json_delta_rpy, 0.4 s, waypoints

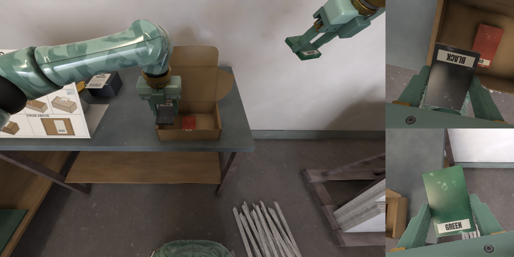R 613 -315 293, 48 13 -87, 25 -97 -1, 55. L 522 88 128, 6 0 -100, 1 -100 0, 54. Base. Head 0 52. Camera 185 0 466, 62 0 -78, 0 -100 0

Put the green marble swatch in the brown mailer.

{"right": {"position": {"x": -27.0, "y": 46.1, "z": -51.1}, "rotation": {"roll": -0.3, "pitch": 2.6, "yaw": -5.4}, "grip": 0.40}, "left": {"position": {"x": 35.4, "y": -71.0, "z": -34.6}, "rotation": {"roll": -0.5, "pitch": 3.7, "yaw": 0.0}, "grip": 0.40}, "base": {"forward": 0.1, "left": 0.0, "turn_left": 0.0}, "head": {"pan": -0.1, "tilt": 0.0}}
